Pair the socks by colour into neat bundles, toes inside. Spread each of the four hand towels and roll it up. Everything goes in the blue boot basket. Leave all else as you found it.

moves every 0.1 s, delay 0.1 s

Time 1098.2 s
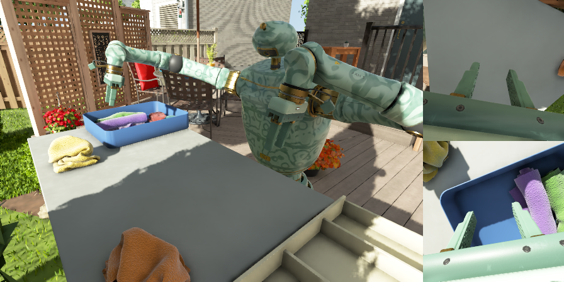C523 R391566506474595483445499584059e458530564 L540566394478598500429484431045e619539376

R508493466493500510500
R507494468494501509500
R505500468494501508500
R502505469495500508500
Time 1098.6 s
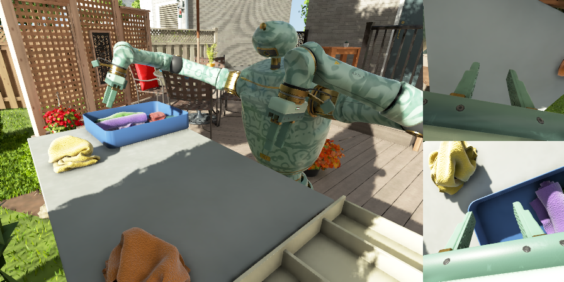C523 R395564491460588475446499584062e457532562 L540566394478598500429484431045e619538376

R501508470495500508500
R501508470495500507500
R501508471495500507500
R501508471495501508500
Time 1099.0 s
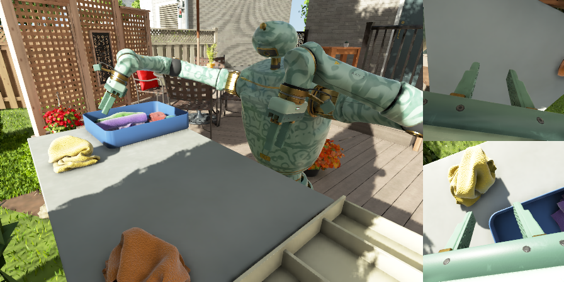C523 R395568478451581469447499585062e455535557 L540566394478598500429484431045e619538376

R501507471495501508500
R501506472496500507500
R501504483497500504500
hold
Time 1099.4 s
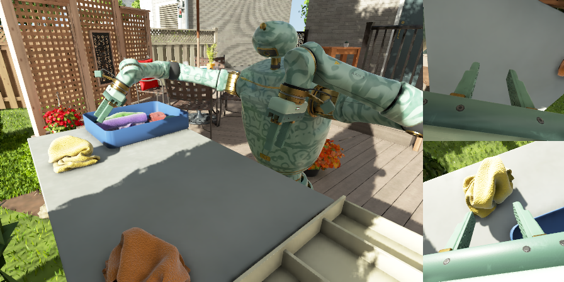C523 R395571465442574465447500585062e454537551 L540566394478598500429484431045e619539376

hold
hold
R496507495500504500503
R492514490500508501504
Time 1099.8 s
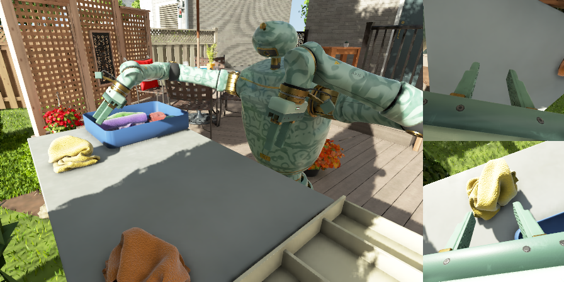C523 R395571465442573465448500586062e454538550 L540566394478598500429484431045e619538376

R491517488501510501500
R492517488500510500500
R492516489500510500500e502503474
R491516490500509501500
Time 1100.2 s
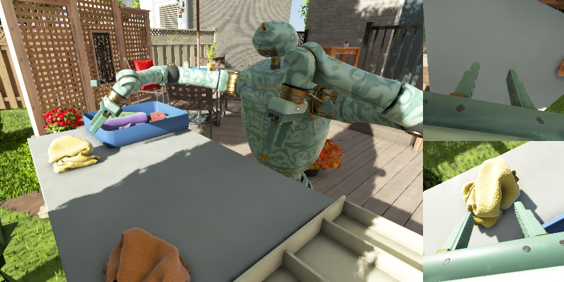C523 R391579459437574474462500592066e454540538 L540566394478598500429484431045e619538376

R490515492500505501503
R489515495
R488515496
R489515496
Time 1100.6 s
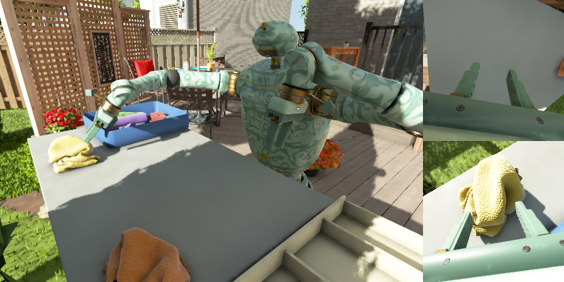C523 R386587456436573478468500595069e455544531 L540566394478598500429484431045e619538376

R489515496
R490513496
R494508498
R498502500500500500497
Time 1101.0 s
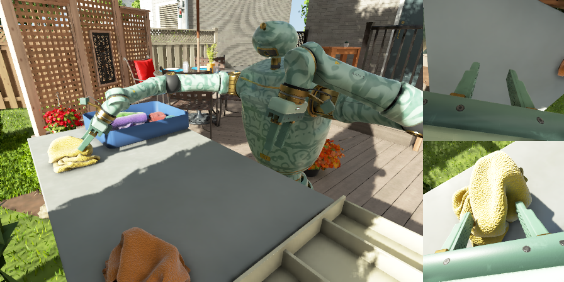C523 R381593454436573478468500595069e456549526 L540566394478598500429484431045e619538376

hold
R501498501500500501490
R501499501500500501490
R500499501500500500494
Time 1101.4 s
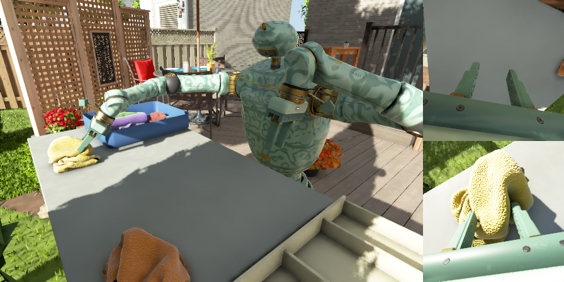C523 R381593454435573478468499595056e456548527 L540566394478598500429484431045e619538376

hold
hold
hold
R500499500500500500490
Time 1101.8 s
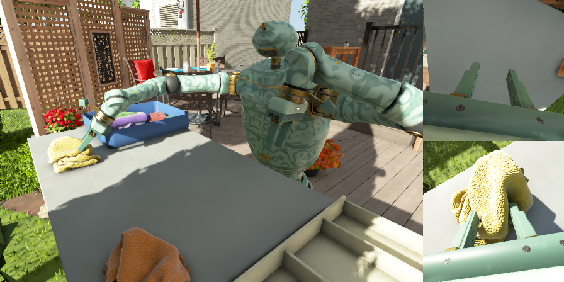C523 R381593454435573478468499595050e456548526 L540566394478598500429484431045e619538376

R500499500500500500490
R501499500500500500493
hold
R500499501
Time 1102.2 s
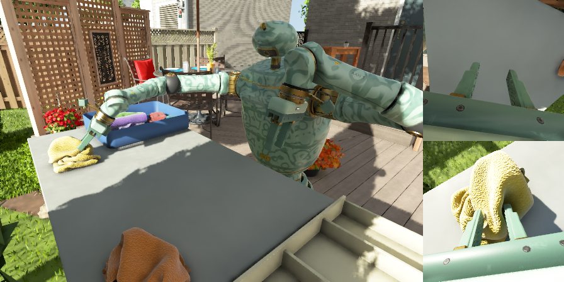C523 R381593454435573478468499595033e456548526 L540566394478598500429484431045e619538376

hold
hold
R501499501500500500490
R501499501500500500490
R500499500500500500493
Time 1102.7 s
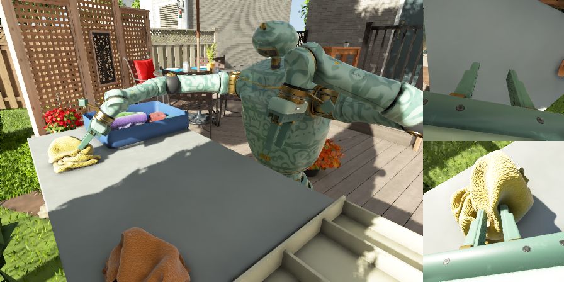C523 R381593454436573478468499595023e456548526 L540566394478598500429484431045e619538376

hold
hold
hold
R501499501500500500492
R501499501500500500492
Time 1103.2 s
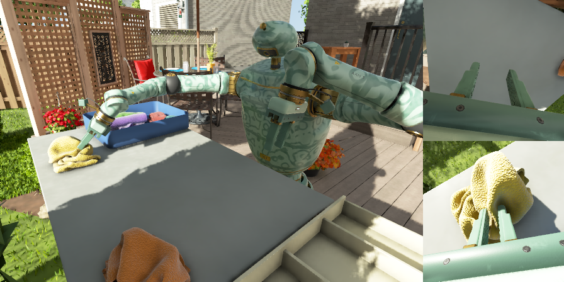C523 R381593454436573478468499595009e456548526 L540566394478598500429484431045e619538376

R500499501500500501495
R500499500500500501495
hold
hold
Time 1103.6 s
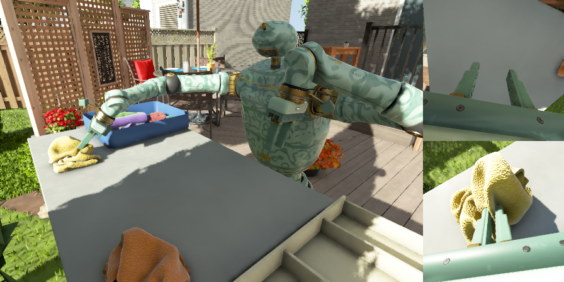C523 R381593454435573478468499595008e456548526 L540566394478598500429484431045e619538376

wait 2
R506486499499498501500
R512472498498496502500
R515467499498495503500
R514467499498494503500
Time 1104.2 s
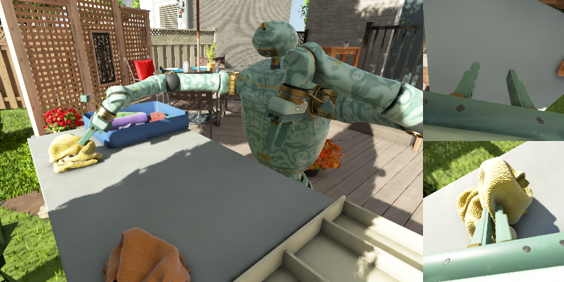C523 R384585454434571475464500593008e455544532 L540566394478598500429484431045e619538376

R513468497498494503500
R514468497498494503500
R514467498498494503500
R515467498498494503500
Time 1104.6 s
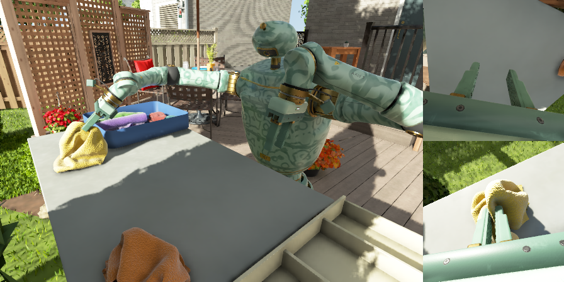C523 R390571453433567467456500590008e455538538 L540566394478598500429484431045e619538376

R522467494497492504500
R528466491497490504500
R531465491497488504500
R532465491496488504500
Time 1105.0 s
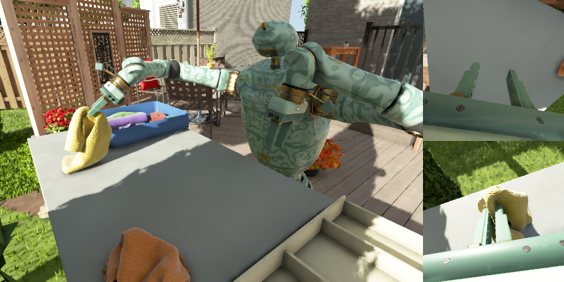C523 R400557450434561456445501583008e455532544 L540566394478598500429484431045e619538376

R532465490496488504500
R532466490496488503500e503488509
R532465490496488503500e504487509
R532465491496488504500
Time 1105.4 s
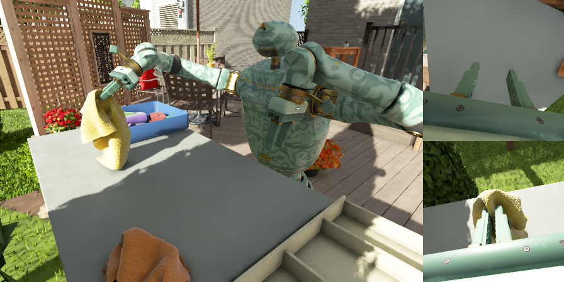C523 R415542446440554441431502572008e457527549 L540566394478598500429484431045e619539376

R533464491496488504500
R533466491497488504500
R533471490497489503500
R533476491497490502500
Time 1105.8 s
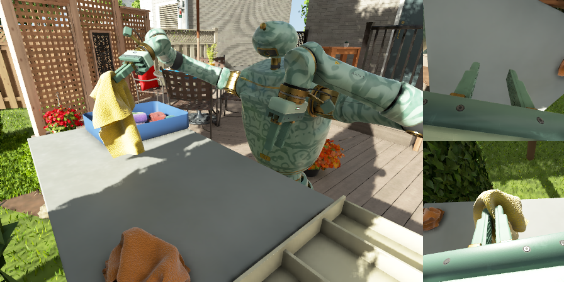C523 R429527442448547429419500559008e458523550 L540566394478598500429484431045e619539376

R533478492497490501500
R532479492497490501500
R533479492497490501500
R533478492497490501500
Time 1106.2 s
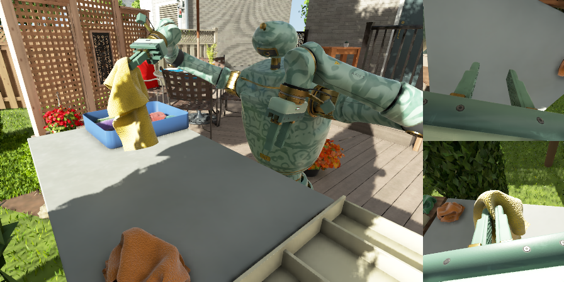C523 R443518438458543420412501547008e459520549 L540566394478598500429484431045e619539376

R533478492497490501500
R533479493497490501500
R534479493497490501500
R534478493497490501500e504492495
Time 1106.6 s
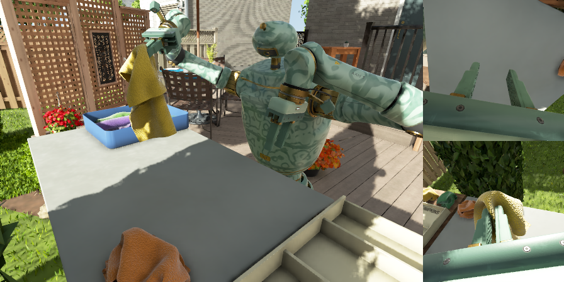C523 R458509435469539413406501534008e461518546 L540566394478598500429484431045e619539376

R533478493496490501500e505490494
R531480493497490501500e504493493
R520487496498494501500
hold
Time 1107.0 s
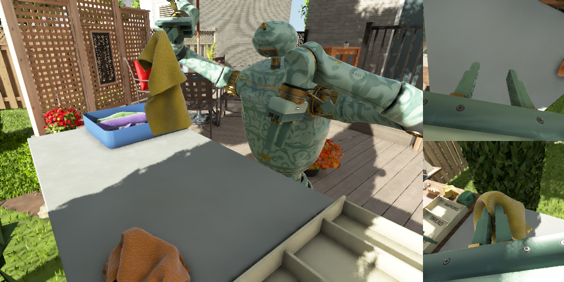C523 R471500432481535408402500521008e462514544 L540566394478598500429484431045e619539376

hold
R500499501500499500500
hold
hold
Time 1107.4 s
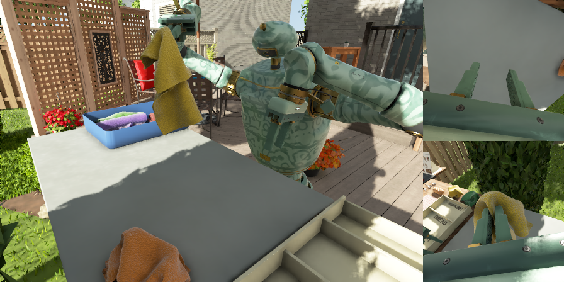C523 R472500432481535408402500520008e462514544 L540566394478598500429484431045e619539376

hold
hold
hold
hold
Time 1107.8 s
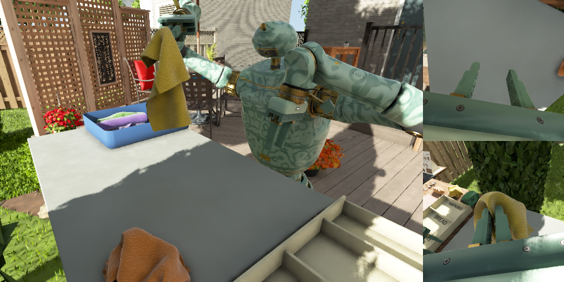C523 R472500432481535408402500520008e462514544 L540566394478598500429484431045e619539376

hold
hold
hold
R502501500
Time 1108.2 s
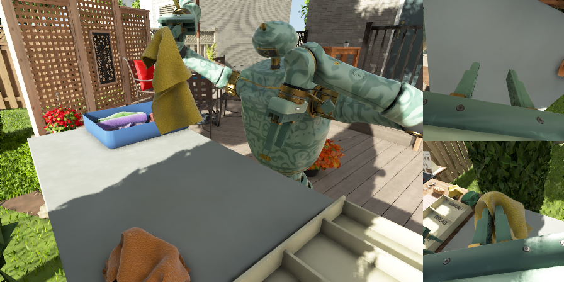C523 R472500432481535408402500520008e462514544 L540566394478598500429484431045e619539376

R511509495500498500500
R520518490500496500500
R523522488501496500500
R523522488501496500500
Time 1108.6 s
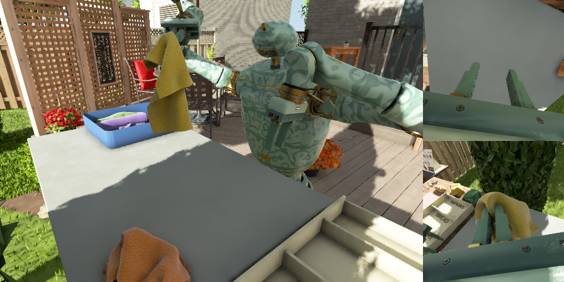C523 R477505429484535408401500517008e462516540 L540566394478598500429484431045e619539376

R523521488501496500500
R524522488501495500500
R524522488501495500500
R523522489500496500500
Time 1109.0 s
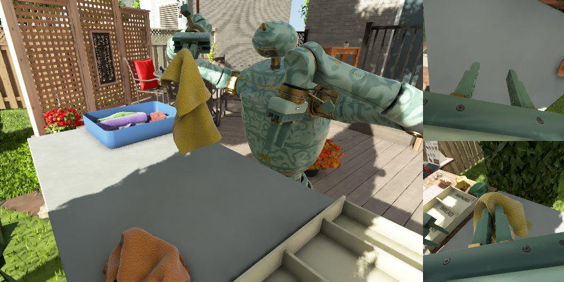C523 R487515423490537407401500511008e461519534 L540566394478598500429484431045e619539376

R523522489500496500500
R522522491501496500500
R514526501503496500500
R505529513504497500500
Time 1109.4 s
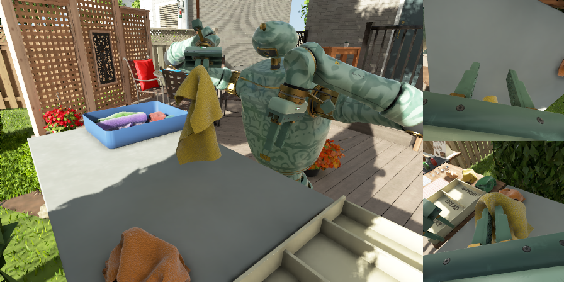C523 R496526419495538408400500506008e461522530 L540566393478598500429484431045e619539376

R501530519504497500500e493510515
R499530520505497500500
R495531522505498500500
R489531524505499500500
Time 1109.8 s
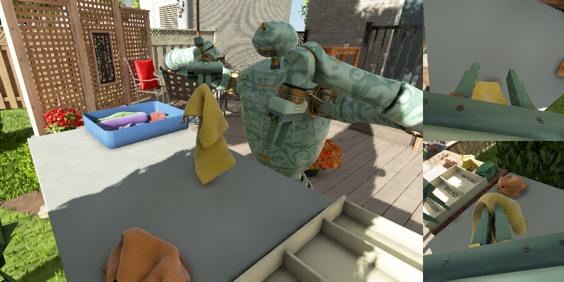C523 R496539427498544410400500502008e457528537 L540566394478598500429484431045e619539376

R486531525506498500500
R486530525506498500500
R487530525506499500500
R487531525506499500500e498512527
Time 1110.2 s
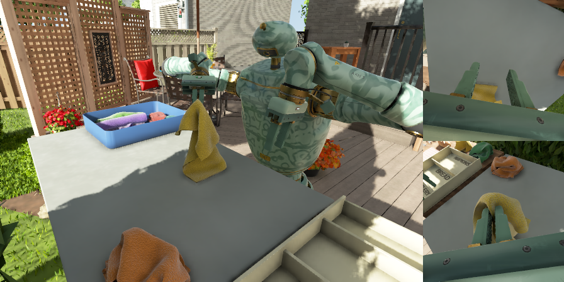C523 R490553438500551414400500500008e455535549 L540566394478598500429484431045e619539376

R486531525505498500500e500511529
R486530525505498500500
R486528524506498500500
R486526522506498500500
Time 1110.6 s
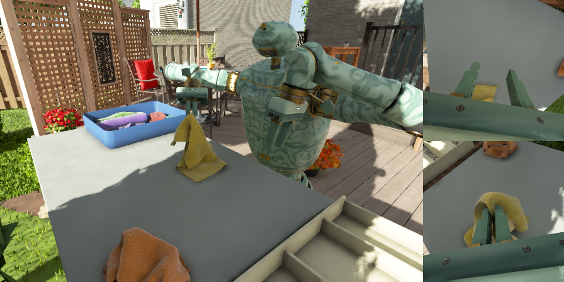C523 R484567448501557418400500498008e455540561 L540566394478598500429484431045e619539376

R487525521506498500500
R486526522506498500500
R486525522506498500500
R486525521506498500500
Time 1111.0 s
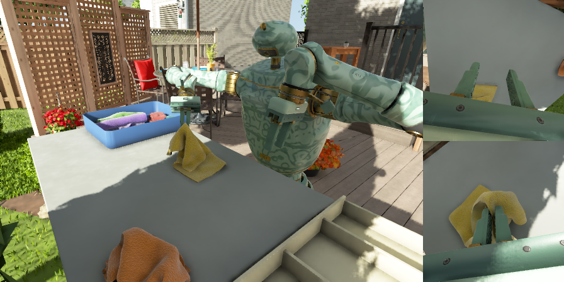C523 R477578458503564423400500496008e457545571 L540566394478598500429484431045e619539376

R486525521506498500500
R487523520506498500500
R492514512504499500500
R498504504
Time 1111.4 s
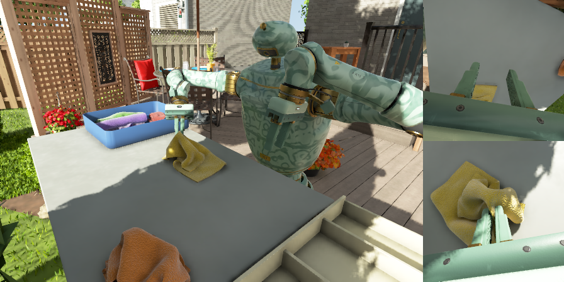C523 R471588466505570429400501493008e459548577 L540566394478598500429484431045e619539376

hold
hold
hold
hold
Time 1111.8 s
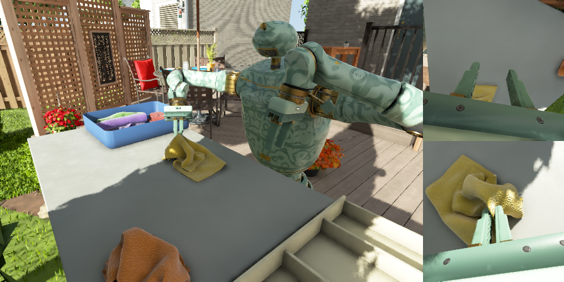C523 R471589466505571429400501493008e459548577 L540566394478598500429484431045e619538376

hold
hold
R497507504502500501500
R494514509503500501500
R493517511503500501500
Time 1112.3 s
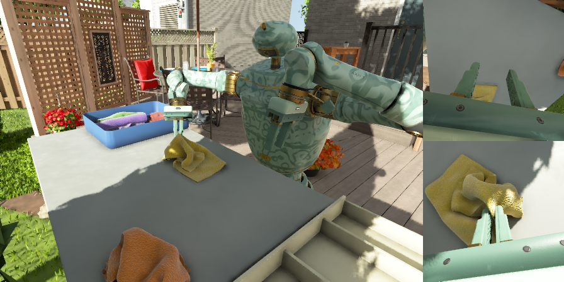C523 R470591467504572431400500494008e459548578 L540566394478598500429484431045e619538376

R493515510504500501512
R495508506
R498501503501500500522
Re500496501
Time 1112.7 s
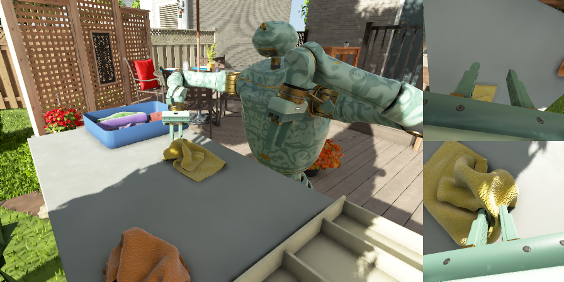C523 R467596471504574433400499494034e460549580 L540566394478598500429484431045e619538376

R500496501500501500500
R500487500502504500500
R500478501504506500500
R501474500504507500500
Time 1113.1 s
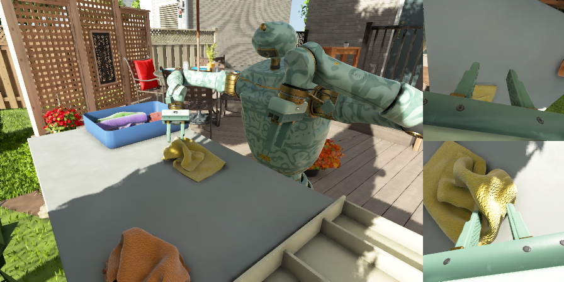C523 R467592471501576435400500498040e460546579 L540566394478598500429484431045e619539376

R501474500504508500500
R500474500505508500500
R501476499505508499500
R504485491505510497500
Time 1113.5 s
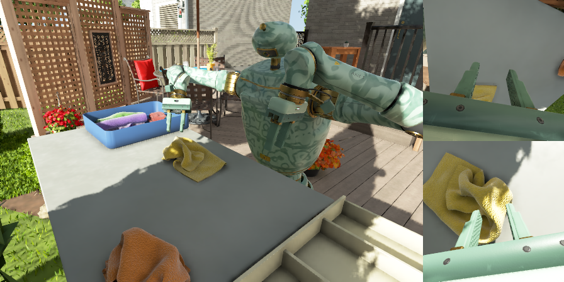C523 R467581471494580441400500509040e459540575 L540566394478598500429484431045e619539376

R507494482506513494500
R508499479507515493500e493485462
R508500479507515493500e496484461
R509500479506515493500
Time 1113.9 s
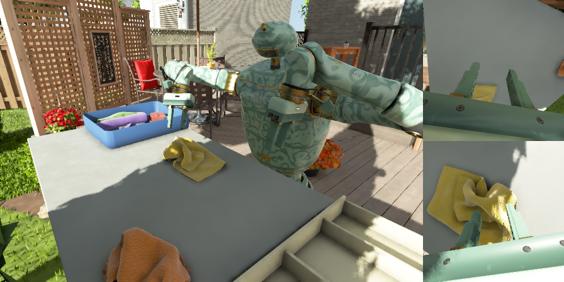C523 R470579464491586450405507530040e456533559 L540566393478598500429484431045e619538376

R509500479506515493500
R508500479507515493500
R509499480506515493500
R510499480506515493500
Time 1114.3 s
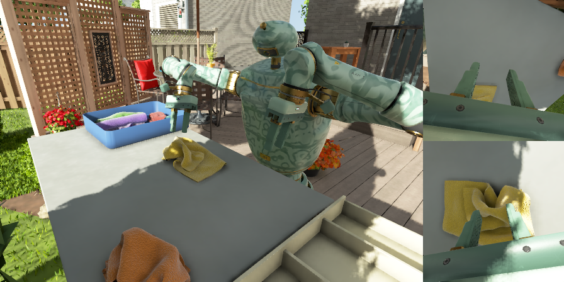C523 R473579454491592462415513552040e456530542 L540566393478598500429484431045e619538376

R509499480506515493500
R509499479506515493500
R510499479507515493500
R510499480507515493500
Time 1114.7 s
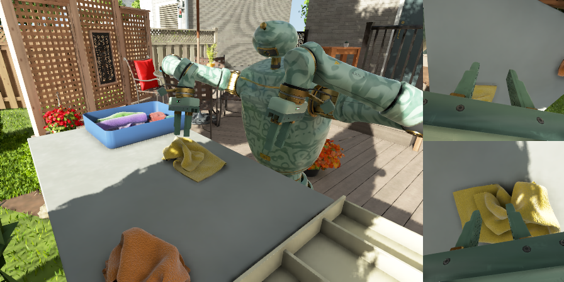C523 R477579445494596473432515571040e460528527 L540566394478598500429484431045e619538376

R509500480506514493500
R509504481505514496500
R509507483505513498500
R508509484504513499500
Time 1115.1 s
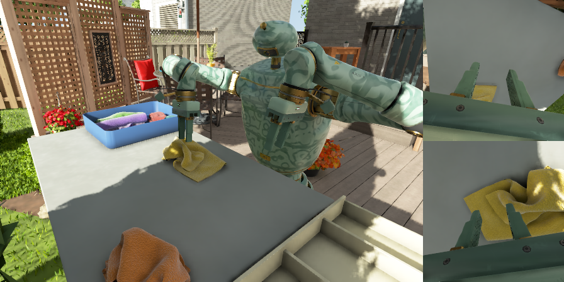C523 R481580436497599484451512586040e465528514 L540566394478598500429484431045e619538376

R508509484504513499500
R508510484505513499500
R509509484505513499500
R509509484504513499500
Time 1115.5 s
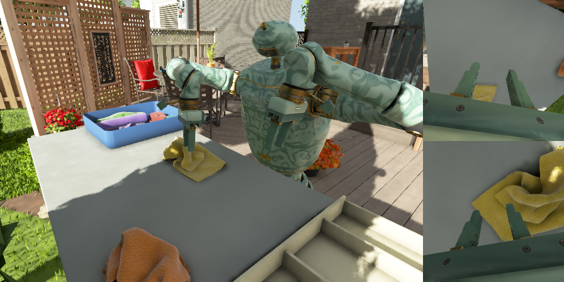C523 R485585429497600493469506595040e471530502 L540566394478598500429484431045e619538376

R509509484504513499500
R508509484505513499500
R508509484505512499500
R509509483504512499500
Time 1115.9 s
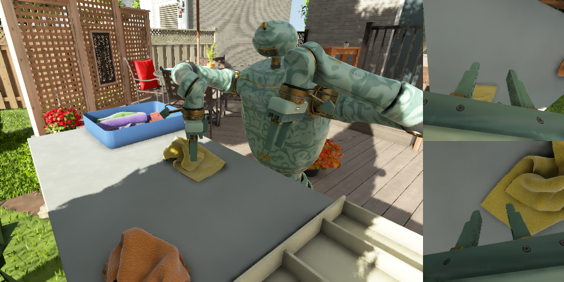C523 R488589422499600501489499599040e480533491 L540566394478598500429484431045e619538376

R508509485504512499500
R505505491502508500500
hold
R500499501500500500500
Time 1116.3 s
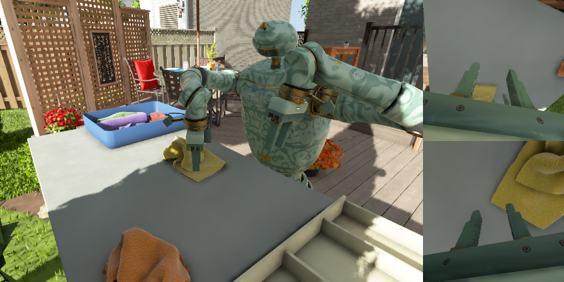C523 R491592416500600506503494600040e487535485 L540566393478598500429484431045e619538376

hold
hold
R502508502499499500500
R504517503499498500497
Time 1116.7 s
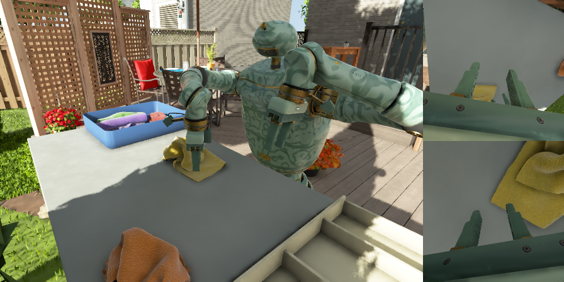C523 R491592416500600506502494600040e486536486 L540566393478598500429484431045e619538376

R504521504499497501500
R504520503
R503516502500499500500
R501511501
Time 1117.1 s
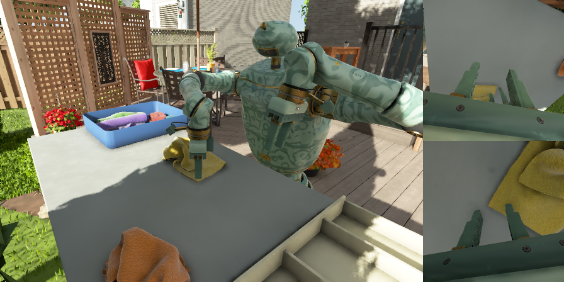C523 R493601418500600505499495600037e484541486 L540566394478598500429484431045e619538376

R500510501
R500509501
R500505501
hold
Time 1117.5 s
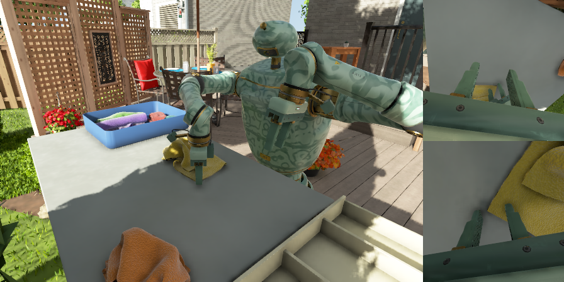C523 R493606418500600505499495600037e483543486 L540566394478598500429484431045e619538376

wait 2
R501500500
R501501500
R500502501
hold
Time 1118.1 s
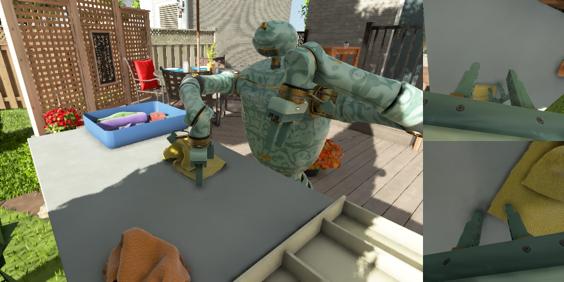C523 R493606418500600505499495600037e484543486 L540566394478598500429484431045e619538376

hold
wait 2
R500502501500499500496
hold
R500501502501500500495
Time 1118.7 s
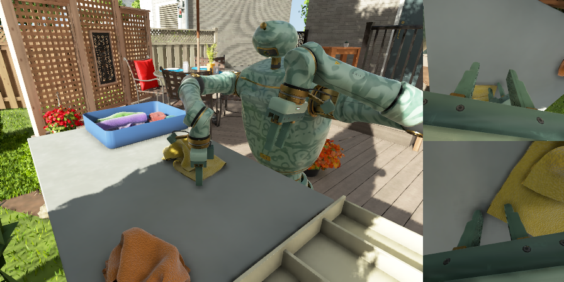C523 R493606418500600505498495600033e483543486 L540566394478598500429484431045e619538376

R500501502
R500501502501500500496
R500501503501500500500
R500501503501500500496
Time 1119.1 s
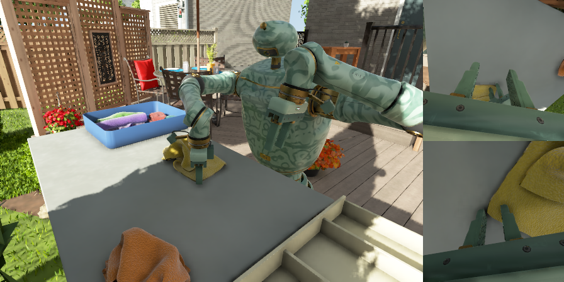C523 R493606419500600507499493600024e484543486 L540566394478598500429484431045e619538376

R501501503501500500500
R501501502501500500497
R500501502501500500500
R500501502501500500497
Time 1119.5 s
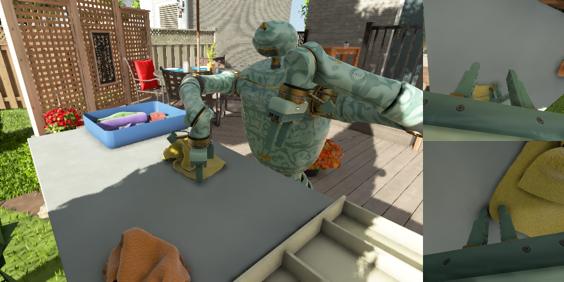C523 R493606420500600509499491600017e484543486 L540566394478598500429484431045e619538376

R500501502501500500500
R500501502501500500497
R500501502501500500500
R500501502501500500497
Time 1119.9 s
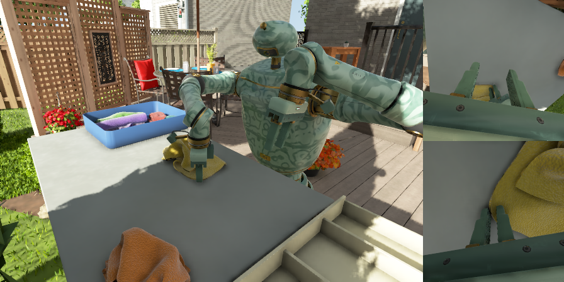C523 R493606420500599510499490599011e484543486 L540566394478598500429484431045e619538376

R500501502501500500500
R500501502501500500497
hold
R500502502
